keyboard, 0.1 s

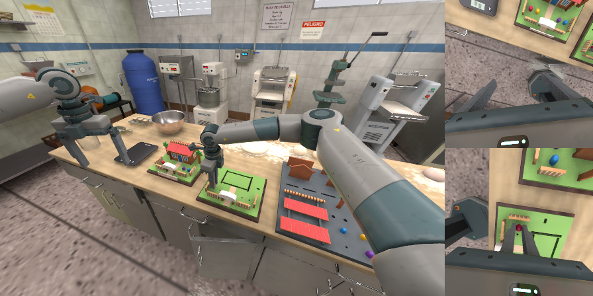R -39 534 468, 0 100 0, 37 0 93, 17. L -409 341 396, 0 100 0, 100 0 9, 128. Base. Camera 593, 0 58 82, 100 0 0

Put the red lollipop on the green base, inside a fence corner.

R> f1 x6
